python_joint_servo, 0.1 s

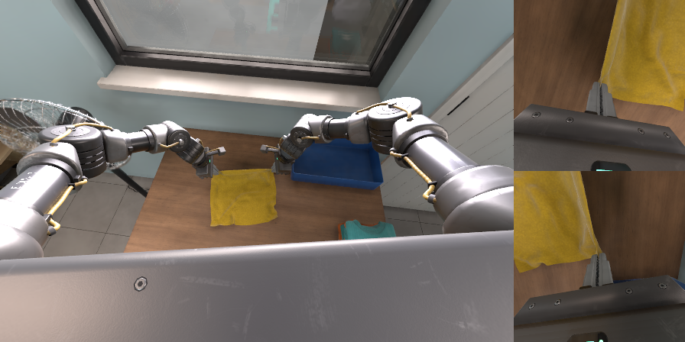R joints 66 14 -114 67 -39 -8 51, 542 -102 84, 11 24 -96, 99 0 11, 2. L joints 62 22 -103 69 -43 -11 41, 542 148 85, 11 -24 -96, -99 0 -12, 2. Torso joints 939. Base. Camera 116 -4 856, 48 -3 -88, -6 -100 0
right.servo_j([1.148, 0.252, -1.987, 1.178, -0.673, -0.136, 0.897])
right.gripper.move(0.002)
left.servo_j([1.074, 0.377, -1.806, 1.206, -0.753, -0.191, 0.724])
left.gripper.move(0.002)
torso.move(0.939)
base.move(0.000, 0.000, 0.000)

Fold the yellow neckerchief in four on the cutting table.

right.servo_j([1.137, 0.238, -1.992, 1.134, -0.650, -0.130, 0.870])
right.gripper.move(0.000)
left.servo_j([1.063, 0.365, -1.809, 1.162, -0.722, -0.180, 0.693])
left.gripper.move(0.000)
